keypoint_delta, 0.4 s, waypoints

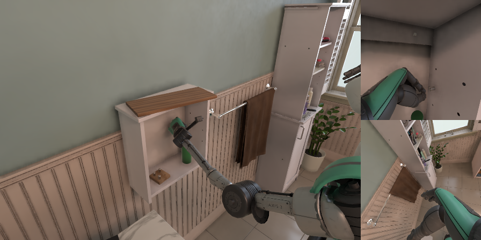R 718 274 941, -77 57 30, 58 41 70, 96, tips 15 -12 123, 21 106 124, 4 106 125, -13 107 122, -28 104 102. L 13 529 967, 34 62 71, 62 42 -66, 0, tips 14 -38 124, 18 -49 125, 6 -44 72, -10 -40 64, -22 -39 58. Camera 704, -1 45 89, 100 2 0

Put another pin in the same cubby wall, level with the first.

R500500500500500500500500500 L498487494494522481485512497t501512499i499482501m500500502r500500502l501500501
